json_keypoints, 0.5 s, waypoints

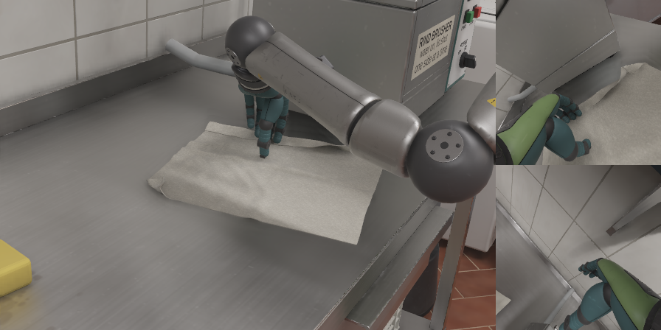R 662 -40 1239, 0 0 -100, 100 2 0, 96, tips 15 -12 123, 21 106 124, 4 106 125, -13 107 122, -28 104 102. L 519 127 875, 1 -3 -100, 1 100 -3, 47, tips 15 -16 124, 21 -77 125, 4 -78 125, -13 -78 121, -28 -80 109. Camera 288 1147 1313, 23 -88 -42, -96 -28 7
{"right": {"points": [662.3, -39.7, 1358.8, 604.3, -40.9, 1238.8, 720.3, -38.5, 1238.8], "thumb": [14.9, -12.0, 123.1], "index": [21.1, 105.6, 124.2], "middle": [3.9, 106.3, 125.3], "ring": [-12.6, 106.7, 121.6], "little": [-28.2, 104.4, 102.2]}, "left": {"points": [517.5, 131.0, 995.3, 519.3, 160.8, 874.4, 518.6, 94.1, 876.4], "thumb": [15.3, -15.9, 124.0], "index": [20.9, -77.3, 125.0], "middle": [4.0, -77.9, 125.1], "ring": [-12.9, -78.0, 121.3], "little": [-27.7, -80.5, 109.1]}}

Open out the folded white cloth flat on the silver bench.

{"right": {"points": [662.6, -39.7, 1358.6, 604.6, -40.9, 1238.6, 720.6, -38.5, 1238.6]}, "left": {"points": [517.4, 123.6, 993.4, 518.5, 161.1, 872.2, 517.5, 78.4, 874.8], "thumb": [14.9, -5.9, 124.1], "index": [21.0, -81.8, 125.1], "middle": [3.9, -81.9, 125.1], "ring": [-12.9, -82.7, 121.3], "little": [-27.8, -84.9, 109.2]}}
